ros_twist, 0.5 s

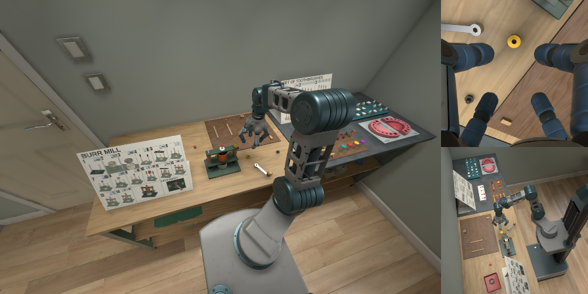R 489 -162 981, 0 1 -100, 98 -21 0, 66, tips 0 -43 158, 42 0 157, 0 43 157, -42 0 157. Base. Head -15 50. Camera 14 142 1561, 62 -17 -76, -26 -97 0

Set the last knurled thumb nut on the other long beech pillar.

twist: {linear: {x: 0.001, y: -0.003, z: -0.171}, angular: {x: 0.01, y: 0.00, z: 1.73}}
gripper: {position: 0.067}
thumb: {thumb_x: 0.000, thumb_y: 0.000, thumb_z: 0.000}
index: {index_x: 0.000, index_y: 0.000, index_z: 0.000}
middle: {middle_x: 0.000, middle_y: 0.000, middle_z: 0.000}
ring: {ring_x: 0.000, ring_y: 0.000, ring_z: 0.000}
cmd_vel: {linear: {x: 0.000, y: 0.000}, angular: {z: 0.000}}
head: {pan: 0.00, tilt: 0.00}
